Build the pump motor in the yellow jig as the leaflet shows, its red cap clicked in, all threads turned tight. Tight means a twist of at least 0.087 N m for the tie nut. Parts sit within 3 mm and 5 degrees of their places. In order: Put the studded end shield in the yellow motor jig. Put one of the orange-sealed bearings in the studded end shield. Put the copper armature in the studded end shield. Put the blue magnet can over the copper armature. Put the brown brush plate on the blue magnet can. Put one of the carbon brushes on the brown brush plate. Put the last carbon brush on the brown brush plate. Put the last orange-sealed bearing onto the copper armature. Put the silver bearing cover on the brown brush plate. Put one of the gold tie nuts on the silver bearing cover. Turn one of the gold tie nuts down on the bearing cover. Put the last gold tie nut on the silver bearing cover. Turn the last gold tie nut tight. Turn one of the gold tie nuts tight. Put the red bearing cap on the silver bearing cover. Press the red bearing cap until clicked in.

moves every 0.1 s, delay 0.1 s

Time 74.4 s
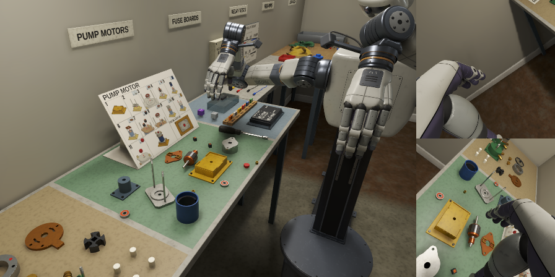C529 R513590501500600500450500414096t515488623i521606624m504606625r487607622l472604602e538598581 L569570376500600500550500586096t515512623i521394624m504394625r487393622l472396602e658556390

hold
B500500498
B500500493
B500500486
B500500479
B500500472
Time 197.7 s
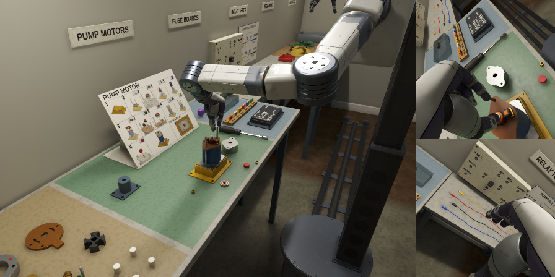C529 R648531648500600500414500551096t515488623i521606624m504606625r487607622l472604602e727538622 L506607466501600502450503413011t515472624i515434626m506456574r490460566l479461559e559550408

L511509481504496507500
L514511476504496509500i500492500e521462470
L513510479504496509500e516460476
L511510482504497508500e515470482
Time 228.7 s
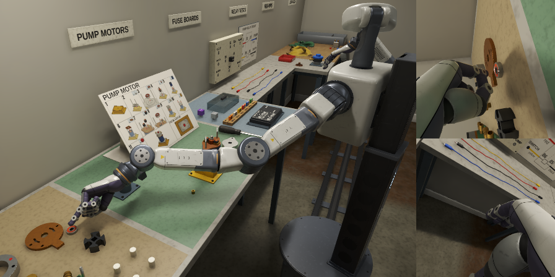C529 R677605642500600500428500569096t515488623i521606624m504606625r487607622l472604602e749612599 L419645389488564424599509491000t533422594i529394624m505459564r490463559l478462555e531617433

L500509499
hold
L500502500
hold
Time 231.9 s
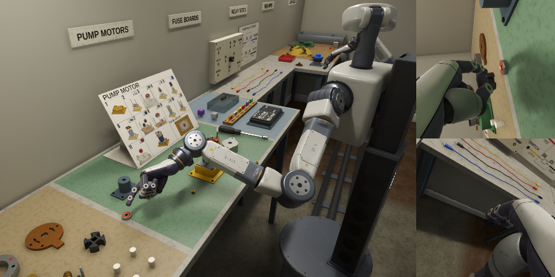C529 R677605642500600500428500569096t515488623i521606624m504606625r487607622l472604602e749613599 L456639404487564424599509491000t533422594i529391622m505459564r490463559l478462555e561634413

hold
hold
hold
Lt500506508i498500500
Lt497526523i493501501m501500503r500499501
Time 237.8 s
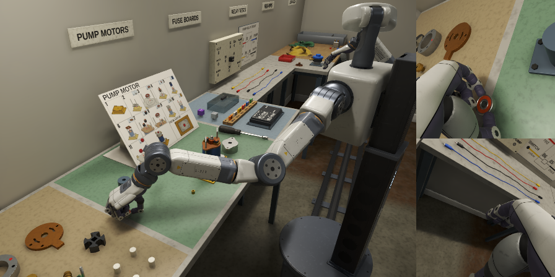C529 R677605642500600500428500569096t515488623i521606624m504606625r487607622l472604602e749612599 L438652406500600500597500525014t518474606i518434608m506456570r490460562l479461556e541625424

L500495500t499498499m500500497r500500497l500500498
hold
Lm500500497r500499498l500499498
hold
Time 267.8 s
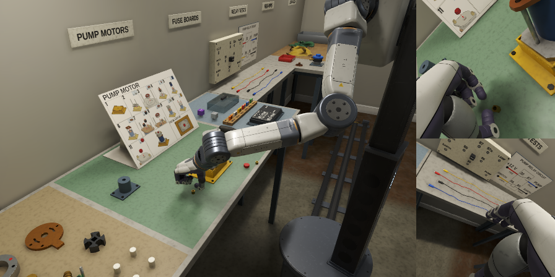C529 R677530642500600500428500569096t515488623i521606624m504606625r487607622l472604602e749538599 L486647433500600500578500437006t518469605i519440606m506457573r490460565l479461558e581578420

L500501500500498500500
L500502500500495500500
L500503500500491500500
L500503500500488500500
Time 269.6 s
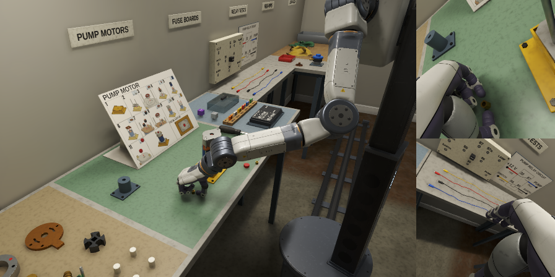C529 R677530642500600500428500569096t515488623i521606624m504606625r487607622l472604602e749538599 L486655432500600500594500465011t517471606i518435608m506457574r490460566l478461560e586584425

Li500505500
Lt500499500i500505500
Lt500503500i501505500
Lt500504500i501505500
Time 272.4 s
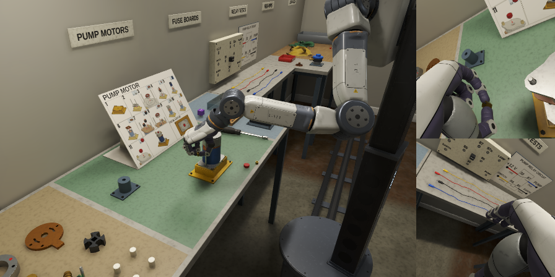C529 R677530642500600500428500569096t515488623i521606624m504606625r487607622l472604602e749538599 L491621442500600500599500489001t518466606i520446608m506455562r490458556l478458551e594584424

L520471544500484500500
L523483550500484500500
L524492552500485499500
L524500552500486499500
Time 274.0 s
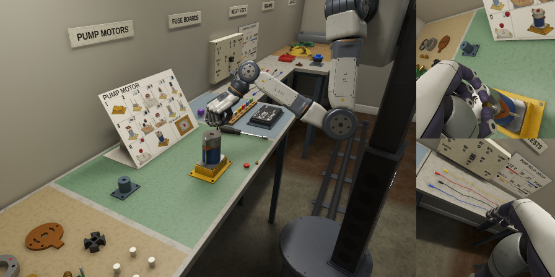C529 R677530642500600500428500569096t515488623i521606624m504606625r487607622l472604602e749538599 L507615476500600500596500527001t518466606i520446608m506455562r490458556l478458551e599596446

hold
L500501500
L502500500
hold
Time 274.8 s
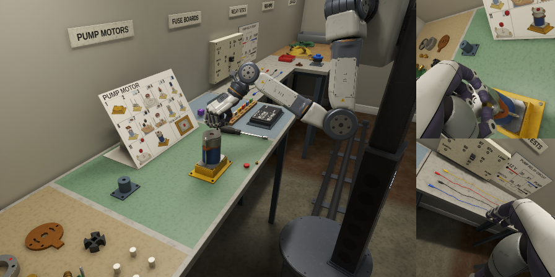C529 R677530642500600500428500569096t515488623i521606624m504606625r487607622l472604602e749538599 L507616476500600500596500528001t518466606i520446608m506455562r490458556l478458551e599596446

hold
L499500501
L500501500
L500502499
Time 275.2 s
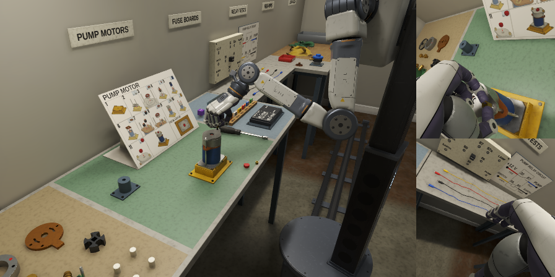C529 R677530642500600500428500569096t515488623i521606624m504606625r487607622l472604602e749538599 L507616476500600500596500528001t519466606i519446608m506455562r490457556l478458551e599596446

L500503499
L500503500
L500503500
L500503500
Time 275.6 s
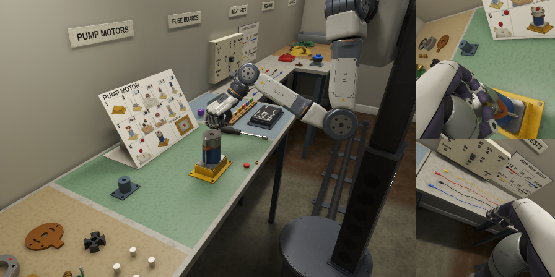C529 R677530642500600500428500569096t515488623i521606624m504606625r487607622l472604602e749538599 L507617476500600500596500527001t519466606i519446608m506455562r490457556l478458551e600596446

hold
hold
hold
L501502501500508499500t500490494i503512492m500500501l501500501
L501502501500517499500t500487492i503515490
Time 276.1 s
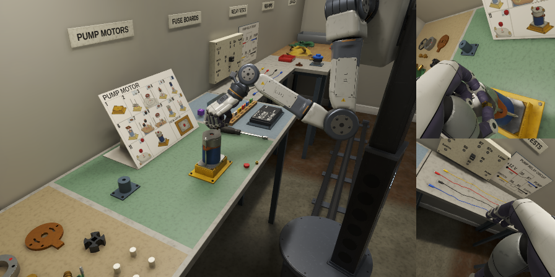C529 R678530642500600500428500569096t515488623i521606624m504606625r487607622l472604602e749538599 L507617476500600500596500527001t519466607i519446608m506455562r490457556l478458551e600596446

L500502501500529500500
L500502501500538500500t500487492
L500502502500544500500
L500502502500545499500
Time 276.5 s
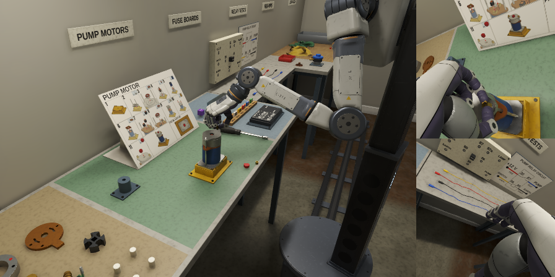C529 R677530642500600500428500569096t515488623i521606624m504606625r487607622l472604602e749538599 L506617476500600500600500496001t519466606i519445608m506455563r490457556l478458551e600591435

L501502502500545499500
L501502502500545499500
L501502501501546500500
L501502501501545500500
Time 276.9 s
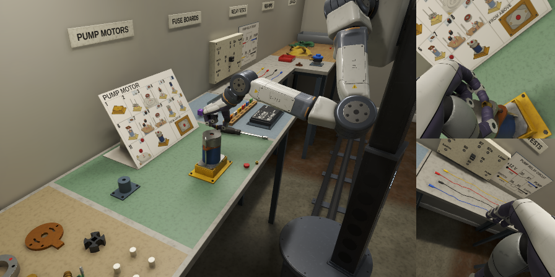C529 R677530642500600500428500569096t515488623i521606624m504606625r487607622l472604602e749538599 L506617477500600499581500442001t518466606i519445608m506455563r490457556l478458551e592577416

L501502501500545500500e465469483
L501502501500545499500
L502502501500545499500
L502502501500546500500
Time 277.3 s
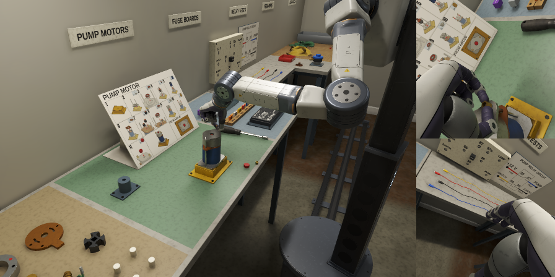C529 R677530642500600500428500569096t515488623i521606624m504606625r487607622l472604602e749538599 L506617478500600500537500407001t518466606i519445608m506455563r490457556l478458551e579564408

L502502500500545500500
L502502500500545500500
L502502500500545500500
L502502500500545500500
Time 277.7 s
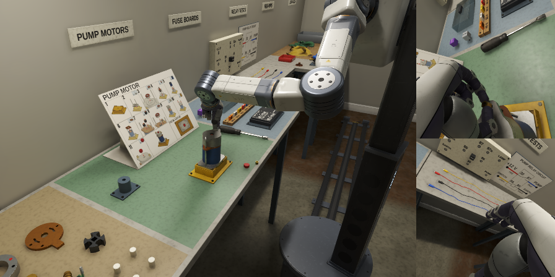C529 R677530642500600500428500569096t515488623i521606624m504606625r487607622l472604602e749538599 L506617478500600500479500402001t518466606i519445608m506455563r490457556l478458551e564559411

L501502500500545500500
L501502499499545500500
L501502499499545500500
L501502499499545500500
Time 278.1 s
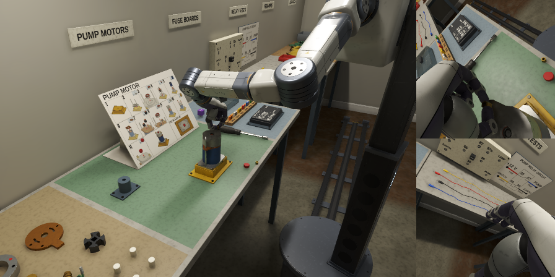C529 R677530642500600500428500569096t515488623i521606624m504606625r487607622l472604602e749538599 L507617479500600501429500429001t518466606i519445608m506455563r490457556l478458551e551555418

L501502499500546500500
L501502499500545500500e475491521
L500502499500545500500e476485518
L500502498499545500500e478483516
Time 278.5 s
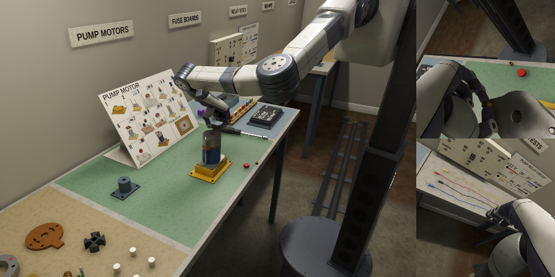C529 R678530642500600500428500569096t515488623i521606624m504606625r487607622l472604602e749538599 L508617479500600500402500480001t519466606i519446608m506455563r490457556l478458551e541554426

L500502498500545500500e481486515
L500502498500543500500e484486512
L499502499500536500500
L499502499500527500500e493494506
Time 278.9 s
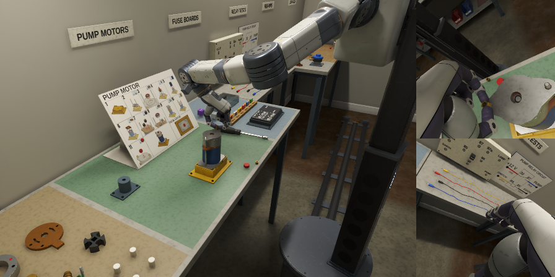C529 R678530642500600500428500569096t515488623i521606624m504606625r487607622l472604602e749538599 L508617478500600500407500536001t519466606i519445608m506455563r490457556l478458551e534548431

L499502499500514500500
L498502500500506500500
hold
hold
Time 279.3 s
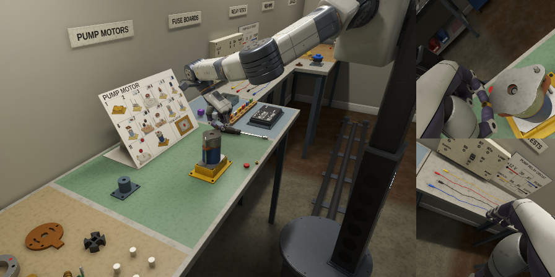C529 R678530642500600500428500569096t515488623i521606624m504606625r487607622l472604602e749538599 L508617478500600500418500557001t518466606i519445608m506455563r490457556l478458551e532546433

hold
Le496492501
Le494486501
Le492482502
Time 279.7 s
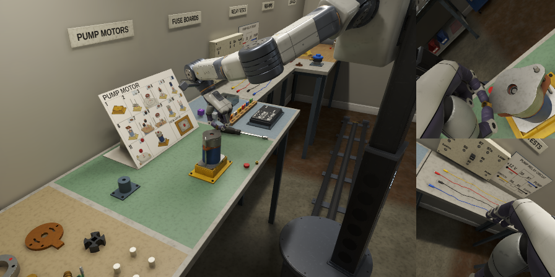C529 R678530642500600500428500569096t515488623i521606624m504606625r487607622l472604602e749538599 L508617478500600500418500558001t518466606i519445608m506455563r490457556l478458551e532545433

Le493484502
Le493483502
Le493486504
Le494485503
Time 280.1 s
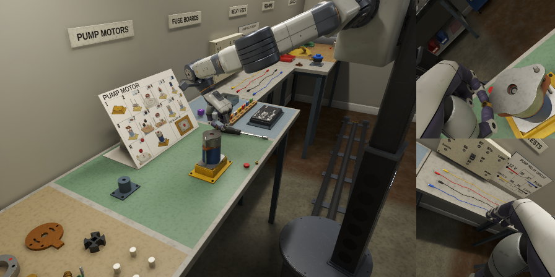C529 R678530642500600500428500569096t515488623i521606624m504606625r487607622l472604602e749538599 L508617478500600500418500558001t518466606i519445608m506455563r490457556l478458551e529539434

Le494486504
Le494485504
Le495487504
Le494488506
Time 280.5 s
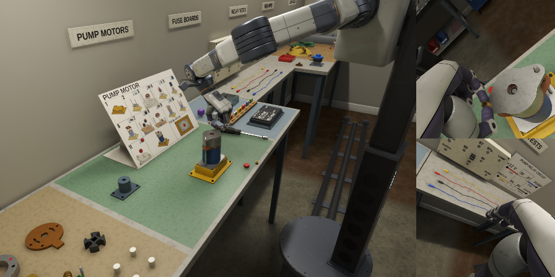C529 R678530642500600500428500569096t515488623i521606624m504606625r487607622l472604602e749538599 L508617478500600500418500558001t518466606i519445608m506455563r490457556l478458551e527534435

Le495488505
Le495487505
Lt499487494i502515491l500500499e495487506
Lt499494497i501508496l500500499
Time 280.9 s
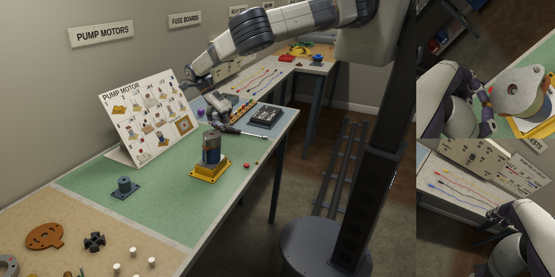C529 R678530642500600500428500569096t515488623i521606624m504606625r487607622l472604602e749538599 L508617478500600500418500558001t518466606i519445608m506455563r490457556l478458551e525529437

L498501500t500501500i499500500l500500501
Lt501503500i500498500l500500501
Lt501505500i500496500
Lt500508501i499490499m500501503r500502502l501501502
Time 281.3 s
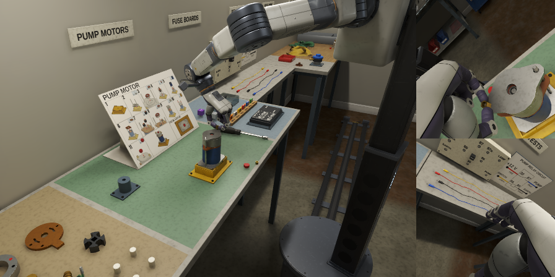C529 R677530642500600500428500569096t515488623i521606624m504606625r487607622l472604602e749538598 L508618478500600500418500558004t518468606i519444608m506455563r490457556l478458552e524527438

Lt500503500i499490499m500501506r500501503l501501503
Li499493500r500502507l501502505
Lt499498499i499499500m500500506r500500504
Lt499499500m500500505r500501503l500500503
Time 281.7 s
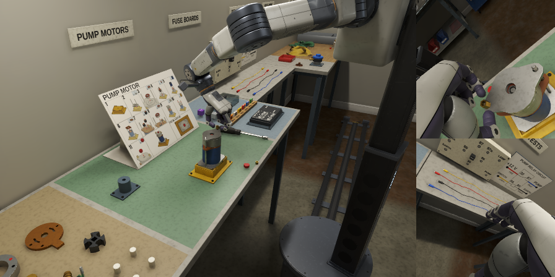C529 R677530642500600500428500569096t515488623i521606624m504606625r487607622l472604602e749537599 L508618478500600500418500558012t518472606i518434608m506456569r490459561l478460555e524527438

Lm500501505r500500502l500500502
L500499500500495500500m500500502
L500498500500487500500m500500501r500500502
L500498500500473500500m500500501r500500502l501500501
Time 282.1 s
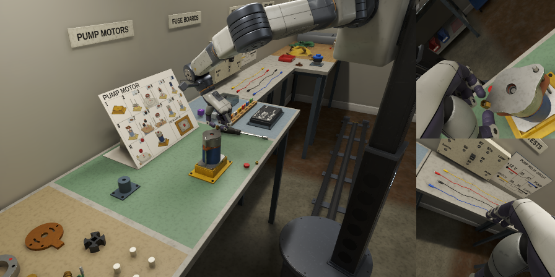C529 R677530642500600500428500569096t515488623i521606624m504606625r487607622l472604602e749537599 L508617478500600500416500555011t517471606i517435608m506457573r490459564l478460558e524527438

L499499501500459500500
L499500501500450500500r500501501l500501501
L498501500500445500500r500501501l500501501
L498500500500444500500
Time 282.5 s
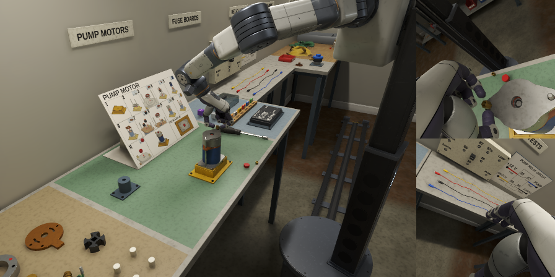C529 R677530642500600500428500569096t515488623i521606624m504606625r487607622l472604602e749537598 L508617478500600500400500505010t517471607i517435608m506457574r490459565l478461559e526526434

L498500500500444500500
L499499500501444500500
L499500499501444500500
L499500499501444501500
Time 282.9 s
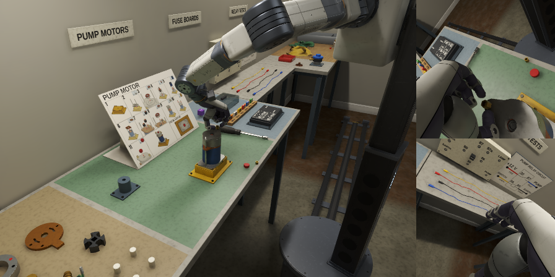C529 R677530642500600500428500569096t515488623i521606624m504606625r487607622l472604602e749538598 L507617478501600500422500437010t517471607i517435608m506457574r490460566l478461560e533523424

L499500499500444501500e526483471
L500500499500445500500
Re498501502 L500500499500445500500e526486477
L500499499501454501500
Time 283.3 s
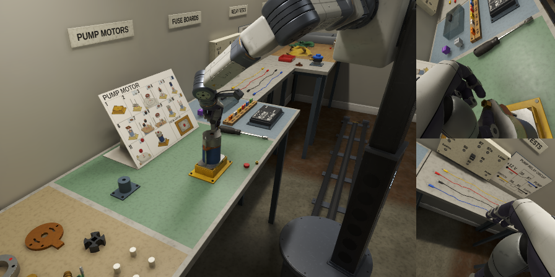C529 R677530642500600500428500569096t515488623i521606624m504606625r487607622l472604602e749538599 L506617478501600499484499401010t517471607i517435608m506457574r490460566l478461560e542517413

L500499500501469501500
L501500500500482500500
L500500500500486500500
L500500500500487500500
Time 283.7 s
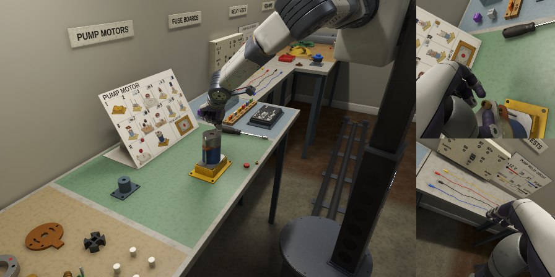C529 R678530642500600500428500569096t515488623i521606624m504606625r487607622l472604602e748538599 L506617478501600500524500403010t517471607i518435608m506457574r490460566l478461560e547513409

L500501499500487500500
L500500500500487500500
L500500499500486501500
L501500500500488500500e494487505
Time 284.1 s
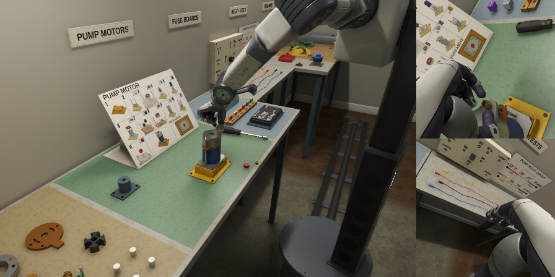C529 R677530642500600500428500569096t515488623i521606624m504606625r487607622l472604602e748538599 L506617477501600500540500408010t517471607i518435608m506457574r490460566l478461560e547511409

Re500501500 L502500500500490499500e500497500
L500500501500491500500e508506492
L499500500500492501500
L499500500500491501500
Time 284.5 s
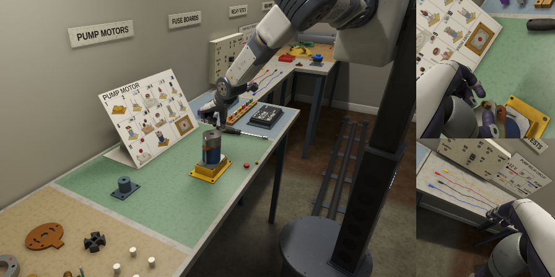C529 R677530642500600500428500569096t515488623i521606624m504606625r487607622l472604602e748538599 L506617477501600500551500414010t517471607i518435608m506457574r490460566l478461560e547509409

L500500500500491500500
L500500500500492500500
L500500500500493500500
L500500500500493500500
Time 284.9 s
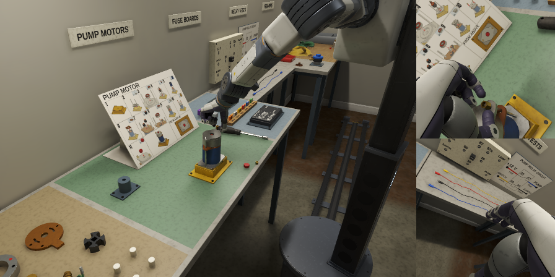C529 R677530642500600500428500569096t515488623i521606624m504606625r487607622l472604602e748538599 L506617477500600500560500420010t517471607i518435608m506457574r490460566l478461560e551512406

L500500499499492500500
L500500499500492500500e503505499
L500500499500492500500
L500500500500493500500
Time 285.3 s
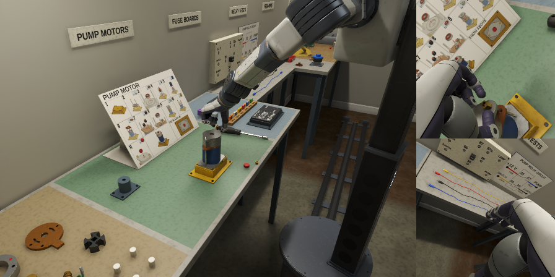C529 R677530642500600500428500569096t515488623i521606624m504606625r487607622l472604602e748538599 L506617477500600500568500427010t517471607i517435608m506457574r490460566l478461560e553515405

L500500500500493500500
L500500500500493500500
L500500499500484500500
L501500499499468500500
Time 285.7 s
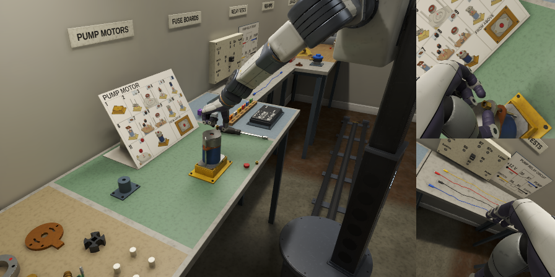C529 R677530642500600500428500569096t515488623i521606624m504606625r487607622l472604602e748538599 L506617477500600500575500434010t517471607i518435608m506457574r490460566l478461560e554516404

L501500499499453500500e487509508
L501499500500447500500e468500521
L500500500500445501500
L500501501500444500500
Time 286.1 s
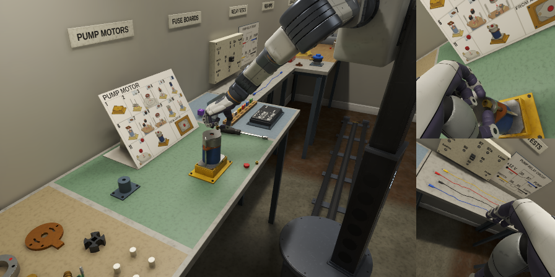C529 R678530642500600500428500569096t515488623i521606624m504606625r487607622l472604602e748538599 L507617476501600500599499486010t517471607i517435608m506457574r490460566l478461560e550519407

L501501501499450500500
L502501500499463500500
L502501499499477500500
L502501499e493503509
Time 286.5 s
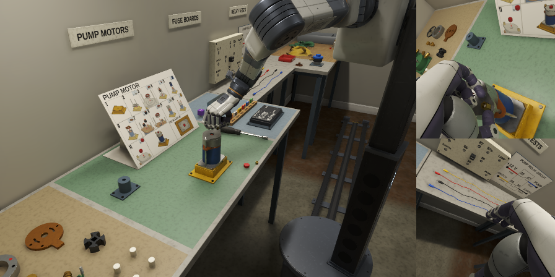C529 R677530642500600500428500569096t515488623i521606624m504606625r487607622l472604602e748538599 L507617477500600500590500543010t517471607i518435608m506457574r490460566l478461560e536520419

Le498502503
hold
hold
L500501501500503499500t500495500i500504500
